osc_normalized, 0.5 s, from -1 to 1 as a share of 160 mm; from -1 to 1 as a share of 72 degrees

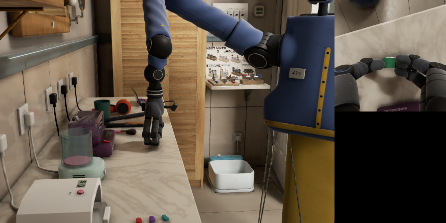R 605 -416 10, 0 0 -100, 91 41 0, 22, tips 0 -24 159, 15 21 160, -15 21 160. Base. Camera 1595 424 441, -76 -60 -23, -62 79 0

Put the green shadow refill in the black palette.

[-0.029, -0.030, 0.079, 0.000, 0.000, 0.000, 0.92, 0.000, 0.021, -0.003, 0.000, -0.022, -0.001, 0.000, -0.015, -0.011, 0.000, 0.000, 0.000]
